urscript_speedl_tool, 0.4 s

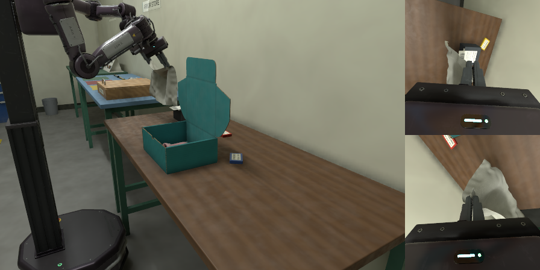R -173 115 1354, 47 85 25, -88 46 9, 2. L -294 115 1574, 44 87 24, 72 -49 49, 3. Base. Camera 446, 0 33 94, 100 0 0

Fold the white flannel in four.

speedl(in_tool([0.020, 0.032, 0.055, -0.02, 0.00, 0.00]), a=5) # right
rq_move(255) # right
speedl(in_tool([0.008, -0.034, 0.056, 0.01, 0.01, 0.00]), a=5) # left
rq_move(254) # left
set_base([0.000, 0.000, 0.000])
